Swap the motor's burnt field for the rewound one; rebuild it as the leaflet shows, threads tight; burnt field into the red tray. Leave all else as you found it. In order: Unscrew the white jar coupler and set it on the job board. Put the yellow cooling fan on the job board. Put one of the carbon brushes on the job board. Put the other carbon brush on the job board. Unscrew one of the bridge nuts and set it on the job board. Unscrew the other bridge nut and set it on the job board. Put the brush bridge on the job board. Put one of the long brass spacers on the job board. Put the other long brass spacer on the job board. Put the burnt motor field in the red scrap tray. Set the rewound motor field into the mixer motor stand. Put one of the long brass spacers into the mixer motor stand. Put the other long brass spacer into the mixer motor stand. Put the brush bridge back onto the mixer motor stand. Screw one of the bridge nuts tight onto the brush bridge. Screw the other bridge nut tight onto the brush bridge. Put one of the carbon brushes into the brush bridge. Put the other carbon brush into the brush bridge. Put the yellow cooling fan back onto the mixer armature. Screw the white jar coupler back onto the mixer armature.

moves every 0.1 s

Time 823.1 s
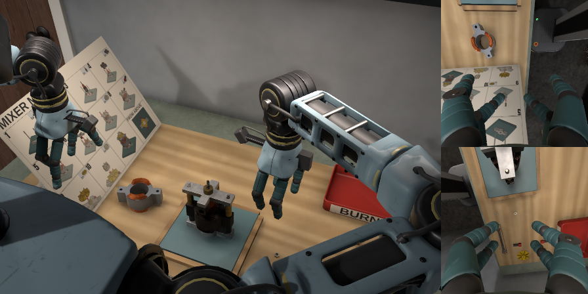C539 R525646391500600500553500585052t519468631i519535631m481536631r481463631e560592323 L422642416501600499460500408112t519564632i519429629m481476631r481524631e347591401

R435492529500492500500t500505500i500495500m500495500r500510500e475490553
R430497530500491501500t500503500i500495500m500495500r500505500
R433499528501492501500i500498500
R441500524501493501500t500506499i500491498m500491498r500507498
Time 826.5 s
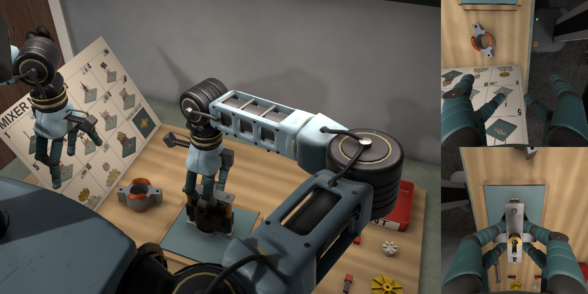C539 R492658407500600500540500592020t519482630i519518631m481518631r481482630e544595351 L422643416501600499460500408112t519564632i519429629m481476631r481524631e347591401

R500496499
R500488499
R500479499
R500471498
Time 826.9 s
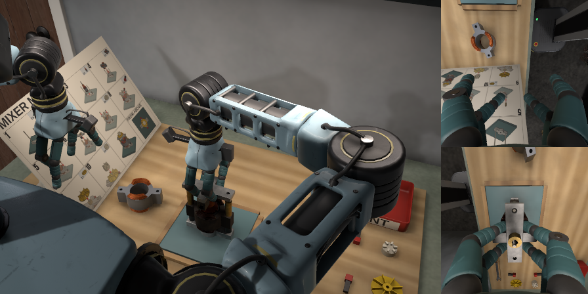C539 R492654407500600500540500592020t519482630i519518631m481518631r481482630e544594351 L422643416501600499460500408112t519564632i519429629m481476631r481524631e347591401

R500466498e498482499
R500464499e498483499
R500463499e497482499
R508466496500506499500e502486494
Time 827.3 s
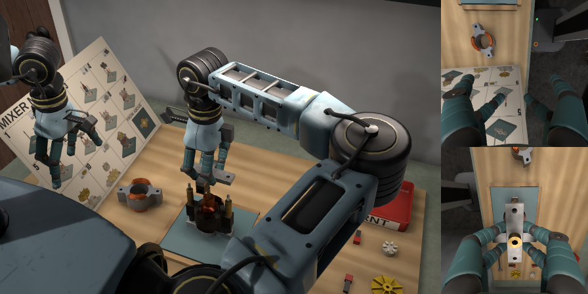C539 R492642407500600500540500592020t519482630i519518631m481518631r481482630e544588350 L422643416501600499460500408112t519564632i519429629m481476631r481524631e347591401

R521471491500517500500
R539480483500532500500
R555491476500545500500
R567500471500555500500
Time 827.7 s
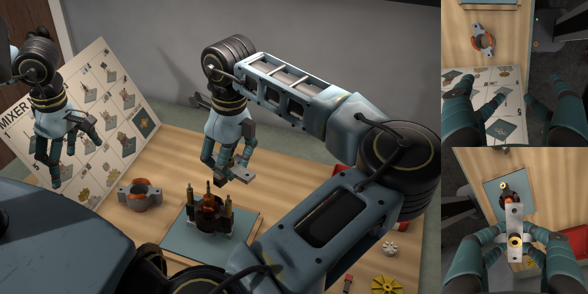C539 R503636403500600500565500576020t519482630i519518631m481518631r481482630e550586342 L422643416501600499460500408112t519564632i519429629m481476631r481524631e347591401

R572507469500559500500
R569519471500558500500
R562534474499552500500e520515455
R553550477499545500500e515518461
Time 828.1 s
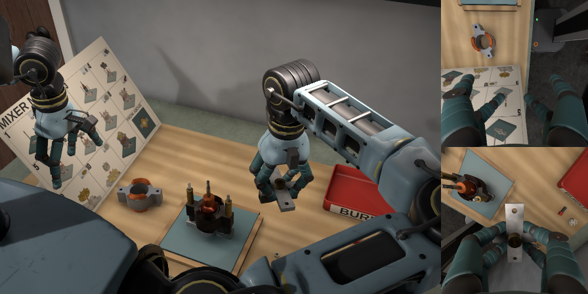C539 R528644392499600501599501513020t519482630i519518631m481518631r481482630e560590324 L422642416501600499460500408112t519564632i519429629m481476631r481524631e347591401

R544560480499537499500e510519471
R538567482500533499500
R535569483500530499500
R531567485500526499500
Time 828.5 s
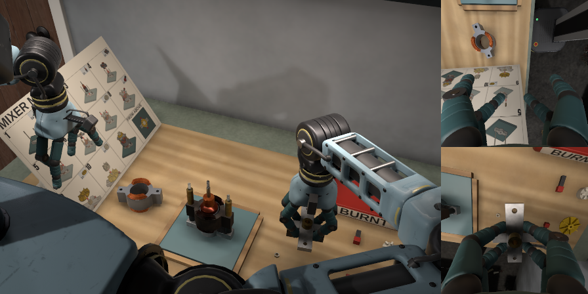C539 R541666387499600500597501474020t519482630i519518631m481518631r481482630e563597315 L422643416501600499460500408112t519564632i519429629m481476631r481524631e347591401

R524561488500520499500
R515550492500513499500
R507537495
R502523498
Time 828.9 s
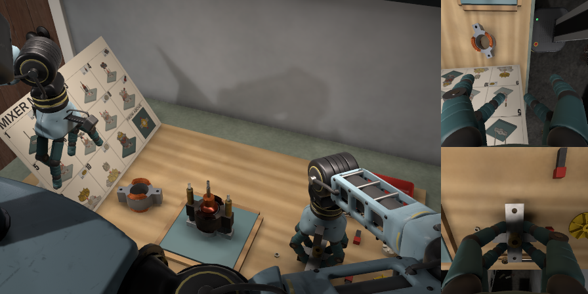C539 R547681384500600500592500460020t519482630i519518631m481518631r481482630e563602313 L422643416501600499460500408112t519564632i519429629m481476631r481524631e347591401

hold
hold
R499500499
hold
hold
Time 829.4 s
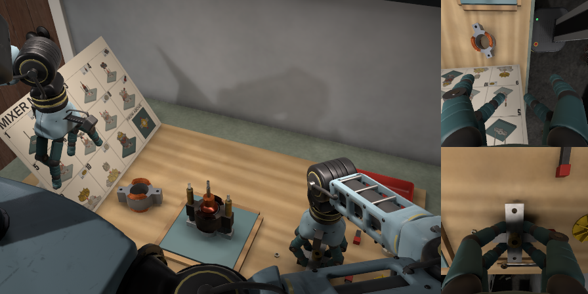C539 R547684384500600500592500460020t519482630i519518631m481518631r481482630e563603314 L422643416501600499460500408112t519564632i519429629m481476631r481524631e347591401

hold
Rt500515495i500476489m500476489r500523490
Rt500505498i500491497m500491497r500508497
Rt500499500i500501500m500501500r500499500
R500498499t500497500i500503500m500503500r500497500
R499486499t500496500i500505500m500505500r500496500
R497471500500497500500t500494500i500507500m500507500r500494500
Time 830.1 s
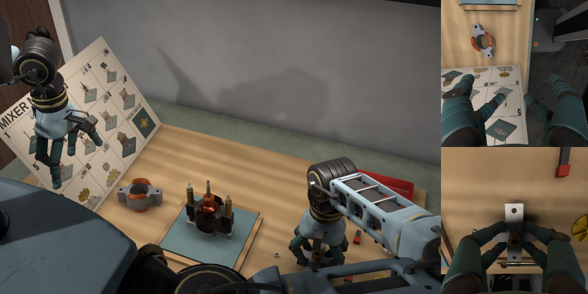C539 R547683384500600500592500460026t519479630i519521631m481521631r481479631e563603313 L422643416501600499460500408112t519564632i519429629m481476631r481524631e347591401

R487453504500486500500i500505500m500505500e501486501
R476442509500474500500e498481508
R466435513500462500500
R459434515500455500500
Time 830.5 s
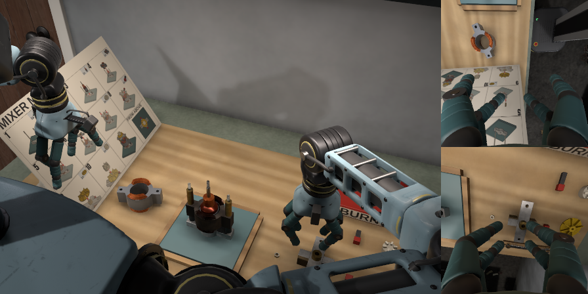C539 R541666387500600501599500483036t519474631i519526631m481526631r481474631e563597314 L422643416501600499460500408112t519564632i519429629m481476631r481524631e347591401

R454437517500449500500
R449445519499443500500
R444460520499438500500
R442475522499435500500e480486546
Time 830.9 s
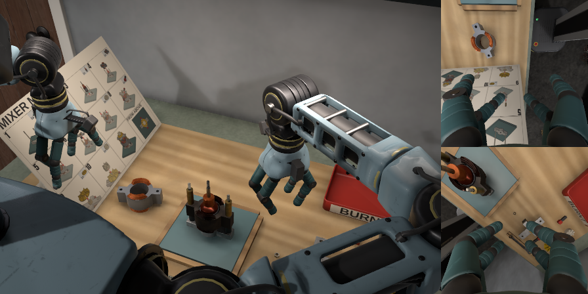C539 R525647393500600500589499545036t519474631i519526631m481526631r481474631e560591325 L422643416501600499460500408112t519564632i519429629m481476631r481524631e347591401

R445488520500439500500
R452495517500447500500
R468499510500465501500
R484500504500482501500
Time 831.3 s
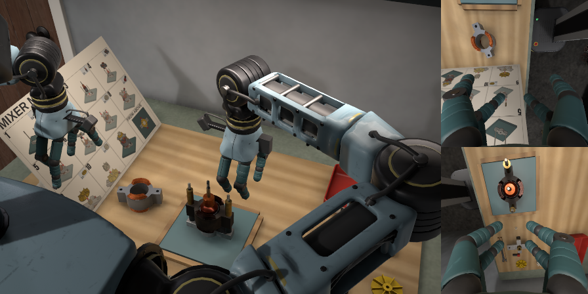C539 R508644400501600500545500589036t519474631i519526631m481526631r481474631e553589338 L422643416501600499460500408112t519564632i519429629m481476631r481524631e347591401

hold
hold
hold
hold
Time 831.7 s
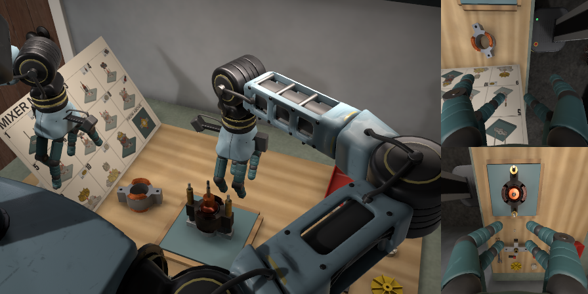C539 R507644400500600500540500592036t519474631i519526631m481526631r481474631e553589339 L422643416501600499460500408112t519564632i519429629m481476631r481524631e347591401

R499509499t500504500i500495500m500495500r500505500
R499519499
R500527499
R501531499t500502500i500495499m500495499r500504499
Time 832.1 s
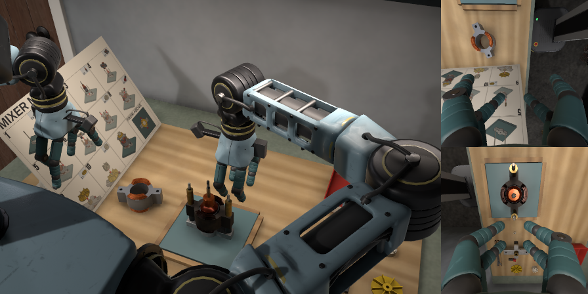C539 R507649400500600500541500591028t519478631i519522631m481522631r481478631e553591339 L422643416501600499460500408112t519564632i519429629m481476631r481524631e347591401

R500531499t500509498i500485496m500486496r500514496
R500529499t500502500i500495499m500495499r500504499
R500524499t500499501i500503501m500503501r500497501
R500519498
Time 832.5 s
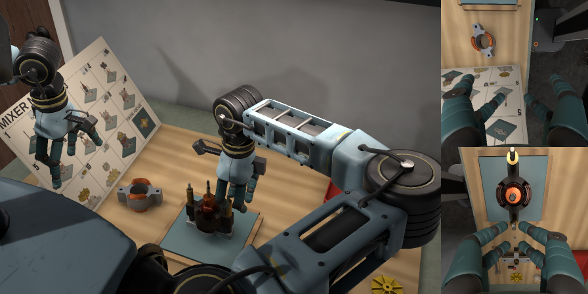C539 R507659400500600500541500591018t519481630i519515630m481515630r481484629e553595340 L422643416501600499460500408112t519564632i519429629m481476631r481524631e347591401

R500512498
hold
hold
hold
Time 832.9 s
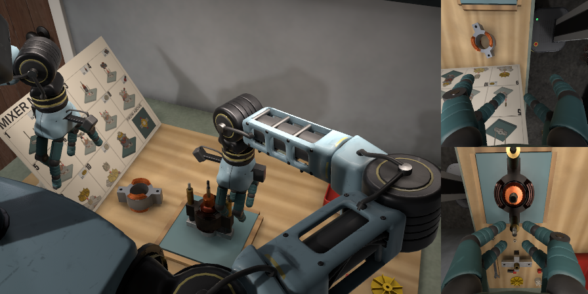C539 R507662400500600500541500591025t519479631i519521631m481521631r481479631e553596340 L422643416501600499460500408112t519564632i519429629m481476631r481524631e347591401

hold
R500499500500499500500t500505500i500495500m500495500r500504500
hold
Rt500505500i500495500m500495500r500504500
Rt500505500i500495500m500495500r500504500
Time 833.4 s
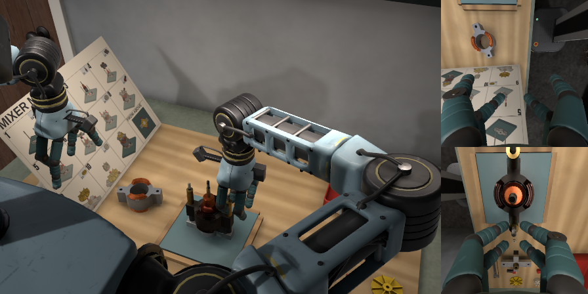C539 R507662400500600500540500592016t519484631i519516631m481516631r481482631e553596340 L422643416501600499460500408112t519564632i519429629m481476631r481524631e347591401

Rt500505500i500495500m500495500r500504500
Rt500505500i500495500m500495500r500504500
Rt500500499i500499500m500495500r500504500
Rt500499499m500495500r500504500
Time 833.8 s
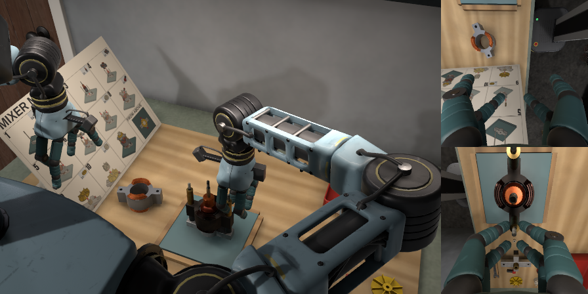C539 R507662400500600500540500592012t519486631i519514632m481510631r481487631e553596340 L422643416501600499460500408112t519564632i519429629m481476631r481524631e347591401

Ri500500499m500495500r500504500
Rm500495500r500504500
Rm500496500r500504500
Rr500504500
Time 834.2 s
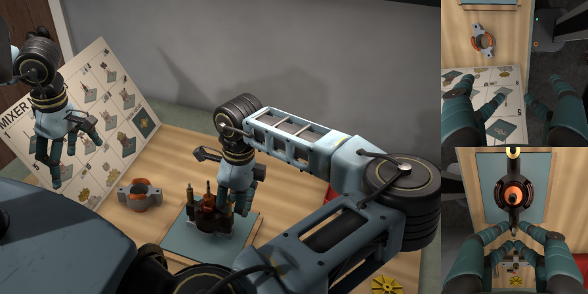C539 R507662400500600500540500592013t519485631i519514631m481506631r481491631e553596340 L422643416501600499460500408112t519564632i519429629m481476631r481524631e347591401

Rt500501500i500497499m500497499r500502499
Rt500506498i500491497m500491496r500508496
Rt500510496i500485494m500485492r500513493
hold
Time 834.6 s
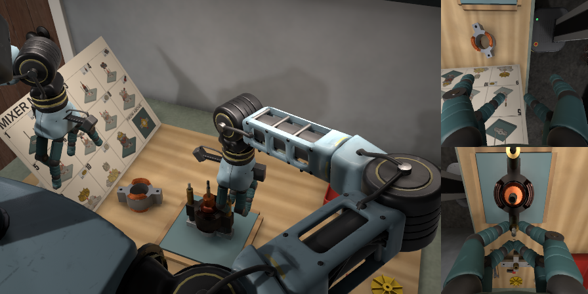C539 R507662400500600500540500592009t519487630i519512631m481504631r481493630e553596340 L422643416501600499460500408112t519564632i519429629m481476631r481524631e347591401

R500498498r500513494
R499496499t500506498i500489496m500489495r500510496
R499490499t500503499i500494498m500494497r500506498
R499482499e500490499
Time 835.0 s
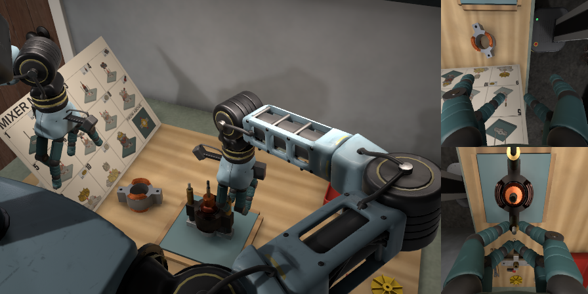C539 R507660400500600500540500592009t519487630i519512631m481504631r481492631e553596340 L422643416501600499460500408112t519564632i519429629m481476631r481524631e347591401

R500476499
R500472499m500493497
R500471499
R500470499
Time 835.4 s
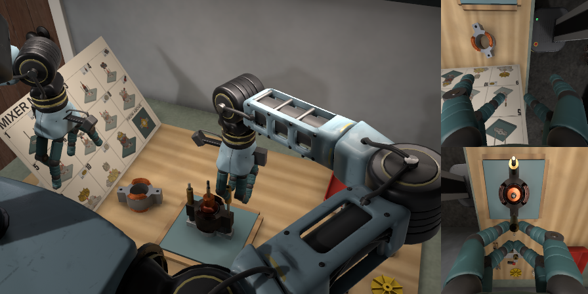C539 R507651400500600500540500592010t519487630i519512631m481504631r481492631e553592339 L422643416501600499460500408112t519564632i519429629m481476631r481524631e347591401

R500471499t500504499i500492497m500492496r500507497
R500470499t500505498i500491496m500491495r500509496
R508473499t500507498i500489496m500489495r500510496
R522476499t500508497i500488495m500488494r500512494
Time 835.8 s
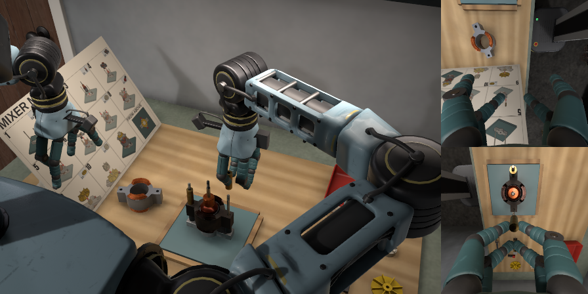C539 R508642400500600500540500592007t519488630i519511630m481504631r481492631e553589338 L422643416501600499460500408112t519564632i519429629m481476631r481524631e347591401

R541486500t500509497i500487494m500486493r500513493
R557500501t500506497i500489495m500484491r500516492
R558518501t500505498m500484492
R545536500t500500503i500502504m500500501r500503501e509512485
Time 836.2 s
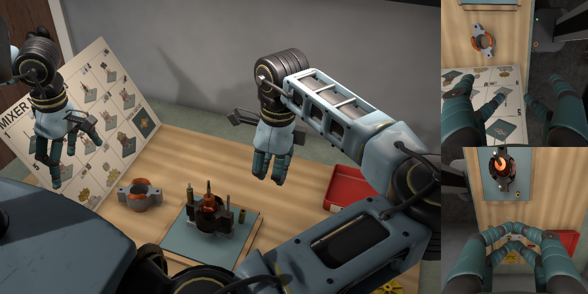C539 R525643401499600500540500592000t519492629i519504628m481504631r481493630e557590332 L422643416501600499460500408112t519564632i519429629m481476631r481524631e347591401

R527549499t500499503
R512556499t500501502i500500503
R504557499t500501500i500499500m500497499r500503499
R500551499t500506497i500492496m500490495r500510495
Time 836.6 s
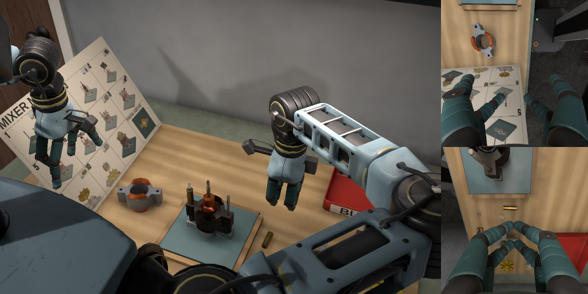C539 R530661401500600499540501592000t519492631i519506631m481506632r481493632e558595330 L422643416501600499460500408112t519564632i519429629m481476631r481524631e347591401

R499533498t500510495i500486493m500484492r500516492
Rt500508497i500489495m500487494r500513494
Rt500503499i500496498m500493497r500507497
Rt500502499m500494497r500506497
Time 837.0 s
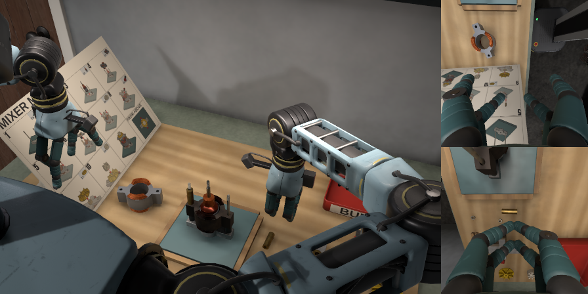C539 R530667401500600500540500592000t519493631i519506631m481506632r481494631e558599331 L422643416501600499460500408112t519564632i519429629m481476631r481524631e347591401

Rm500494497
R499500500500513500500t500500499i500498498m500497497r500503497
R498501502500532500500t500495500i500505500m500505499r500496499
R496502503500549500500t500489501i500512501m500512500r500488500
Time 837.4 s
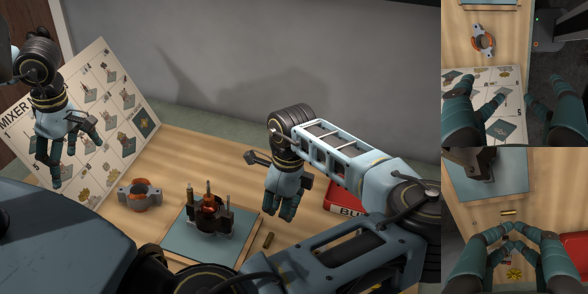C539 R530668401500600500552500585000t519491630i519506630m481507631r481493631e558599331 L422643416501600499460500408112t519564632i519429629m481476631r481524631e347591401

R495502504500558500500t500489501i500513501m500513500r500487501
R495503504500561500500
R495503504500561500500r500495500e497501507
R495503504500562500500m500502500e497500507
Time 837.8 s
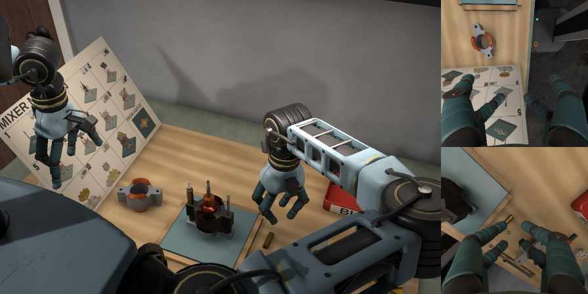C539 R528669403500600499597500525022t519481631i519519631m481519631r481481631e557600333 L422643416501600499460500408112t519564632i519429629m481476631r481524631e347591401

R495504503500562499500e496500508
R496508503500555499500t500501500m500499500r500501500e496503507
R496513502500544499500e497505505
R498517501501530500500e497505506
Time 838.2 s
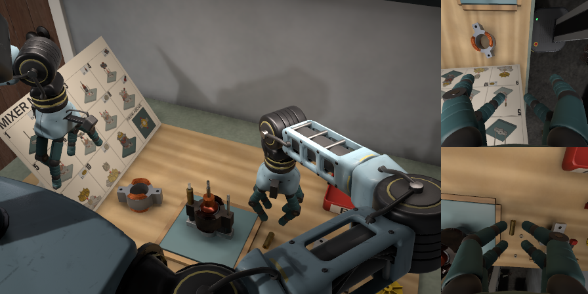C539 R527672404500600499594500465022t519481631i519519631m481519631r481481631e556600335 L422643416501600499460500408112t519564632i519429629m481476631r481524631e347591401

R499520500501516500500e497508505
R500521499
R499521499
R499522499
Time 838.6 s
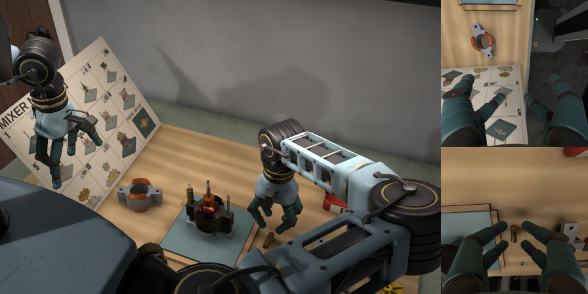C539 R527679405500600500590500456022t519482631i519519631m481519631r481481631e555603336 L422643416501600499460500408112t519564632i519429629m481476631r481524631e347591401

R500522499
R500521499
R500519499
R500514499
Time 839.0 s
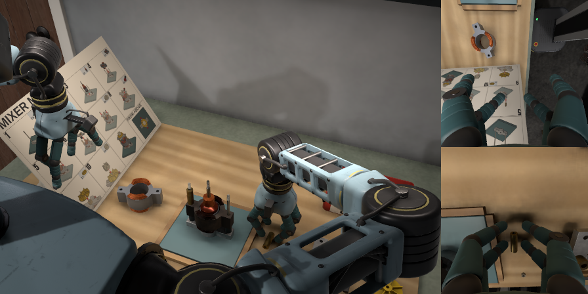C539 R527686405500600500590500456022t519482631i519519631m481519631r481481631e554606337 L422643416501600499460500408112t519564632i519429629m481476631r481524631e347591401

hold
R499503499
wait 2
R500500499t500502500i500498500m500499500r500502500
Rt500506500i500494500m500495500r500505500
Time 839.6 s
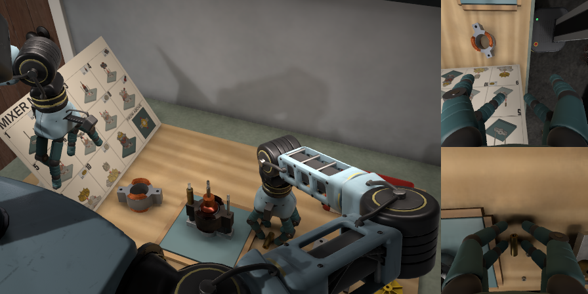C539 R527688405500600500590500457021t519482631i519519631m481518631r481482631e554607338 L422643416501600499460500408112t519564632i519429629m481476631r481524631e347591401

Rr500505500
Rt500506500i500494500m500495500r500505500
Rt500506500i500494500m500495500r500505500
Rt500506500i500494500m500495500r500505500
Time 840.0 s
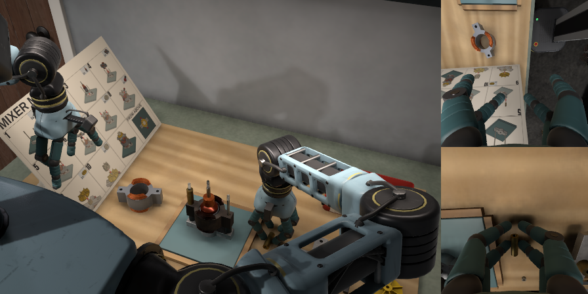C539 R527688405500600500590500457009t519488631i519513631m481514631r481486631e554607338 L422643416501600499460500408112t519564632i519429629m481476631r481524631e347591401

Rt500506500i500494500m500499500r500501500
Rt500505499i500494499m500500499r500500499
Rt500502499i500497499m500495498r500505498
R500499499t500504497i500493496m500490496r500511496
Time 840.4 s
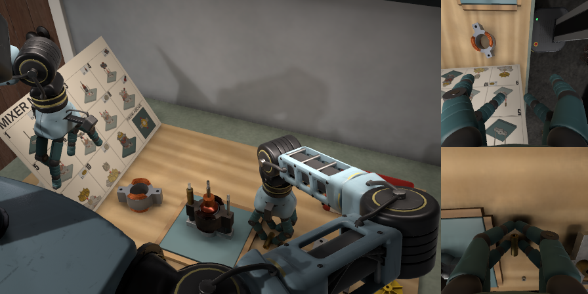C539 R527688405500600500590500457000t519494631i519508631m481513631r481486631e554607338 L422643416501600499460500408112t519564632i519429629m481476631r481524631e347591401

R500496499i500493496m500489496
R500492499t500504498
R500488499
R499486499
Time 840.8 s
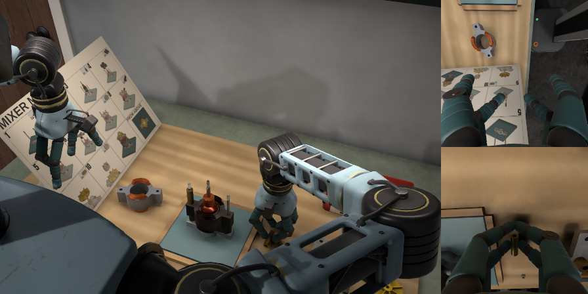C539 R527686405500600500590500457000t519494630i519507630m481512631r481488631e554606337 L422643416501600499460500408112t519564632i519429629m481476631r481524631e347591401

R500485499
R500488499
hold
Rt500502499i500497499m500493498r500507498
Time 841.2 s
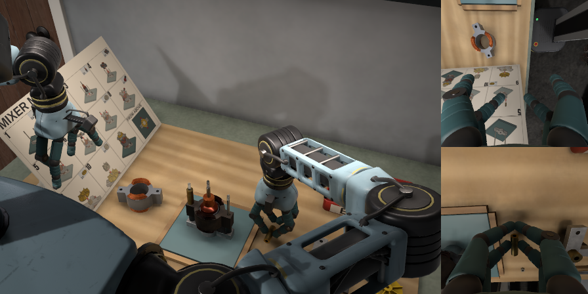C539 R527682405500600500590500457000t519494630i519507630m481512631r481488631e555605337 L422643416501600499460500408112t519564632i519429629m481476631r481524631e347591401

hold
Rr500507498
Ri500497499m500493498
R500496499t500502499
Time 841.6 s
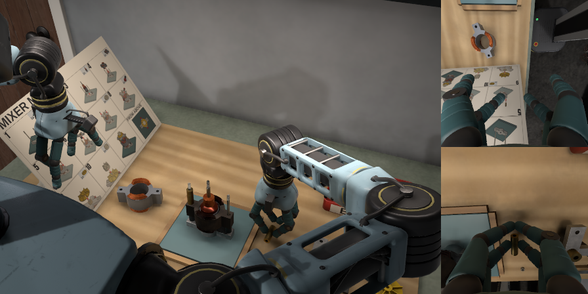C539 R527682405500600500590500457000t519494630i519507631m481513632r481487632e555605337 L422643416501600499460500408112t519564632i519429629m481476631r481524631e347591401

R500482499
R500466500501499501500
R500450503505495503500
R501444507510489506500
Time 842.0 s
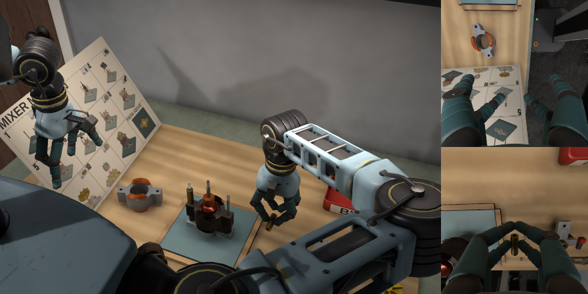C539 R527670406498600503591503459000t519494630i519507631m481513632r481488632e556601335 L422643416501600499460500408112t519564632i519429629m481476631r481524631e347591401

R503455513519480509500
R504473518526473511500
R505489522532469510500
R506499524535469509500
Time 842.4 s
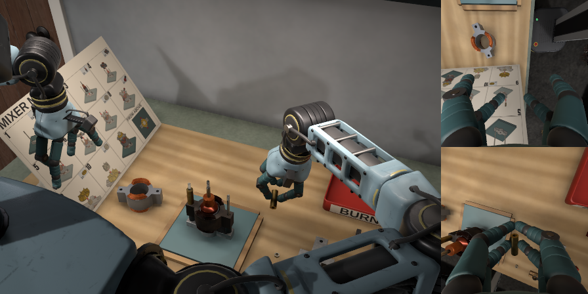C539 R528661413482594529597521493000t519494630i519507631m481513632r481488632e560601325 L422643416501600499460500408112t519564632i519429629m481476631r481524631e347591401

R506504524537470506500e508513471
R506507524539471504500
R505511524541473501500
R505517523542476500500
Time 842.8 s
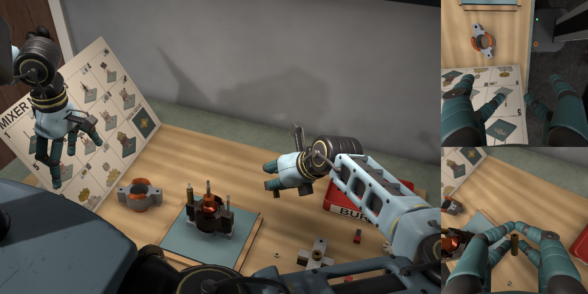C539 R529663422462573557591520536000t519494630i519507631m481513632r481488632e562606317 L422642416501600499460500408112t519564632i519429629m481476631r481524631e347591401

R506530521539481498500
R507541517533486497500
R505543511522493497500
R503538504
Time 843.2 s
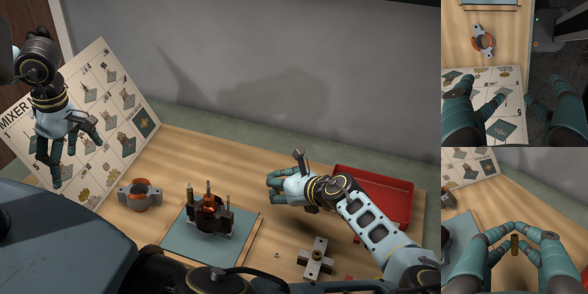C539 R531675428453552572584502554000t519494630i519507631m481513632r481488632e560620316 L422643416501600499460500408112t519564632i519429629m481476631r481524631e347591401

R500528500
R500518498
R500510497
R501504496
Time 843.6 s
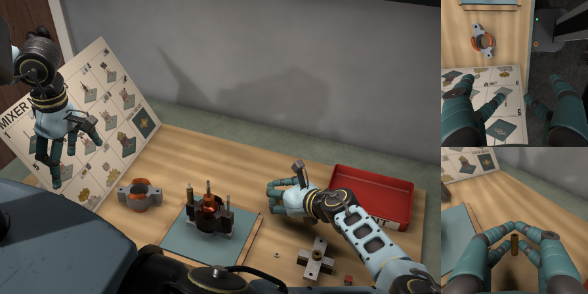C539 R531681428454550573584500554000t519494630i519507631m481513632r481488632e558625316 L422643416501600499460500408112t519564632i519429629m481476631r481524631e347591401

R501501496
R502501495
R502501495
R502501495
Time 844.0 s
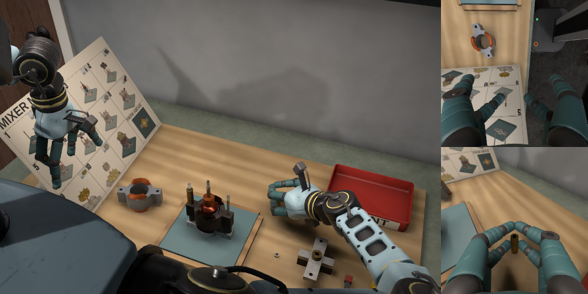C539 R532681426454550573585500553000t519494630i519507631m481513632r481488632e558625315 L422643416501600499460500408112t519564632i519429629m481476631r481524631e347591401

R502501495
R502501496
R501501497
hold
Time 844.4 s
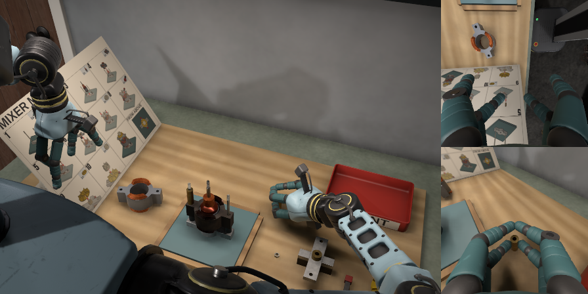C539 R532681425454550573584500553000t519494630i519507631m481513632r481488632e558625314 L422643416501600499460500408112t519564632i519429629m481476631r481524631e347591401

hold
hold
Rt500499500i500499499m500495498r500505498
Rt500493501i500506500m500501499r500499499
Rt500487500i500512500m500507499r500493499
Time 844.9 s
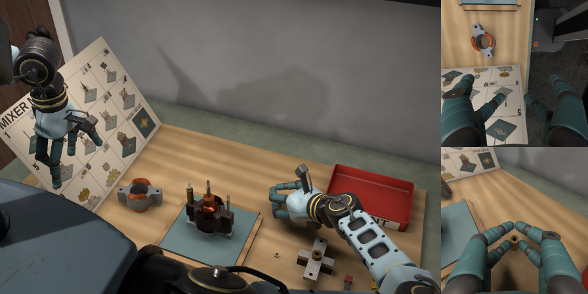C539 R532682425454550573584500553003t519490631i519510630m481514632r481487631e558625314 L422643416501600499460500408112t519564632i519429629m481476631r481524631e347591401

Rt500487500i500513500m500508499r500492499
Ri500509501m500507500r500493500
R499499499501500500500
hold
